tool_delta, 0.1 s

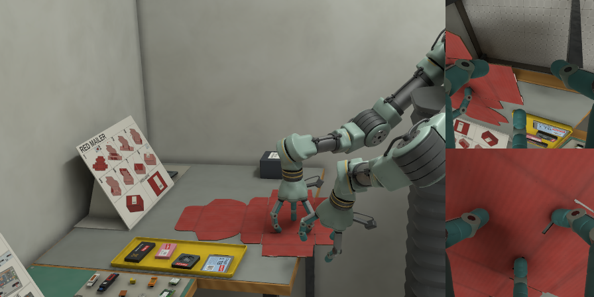R 175 719 1639, 1 100 7, -14 7 -99, 79, tips 0 -47 146, 41 25 147, -41 25 147. L 225 677 1414, -24 89 38, 20 43 -88, 78, tips 0 47 147, 41 -23 147, -41 -24 147. Base. Camera 1520, -1 28 96, 100 5 0

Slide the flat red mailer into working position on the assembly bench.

R513521503501501507504t500500500i503504500m501502500 L500500500500500500501t500501500i500500500m500500500 B500500500
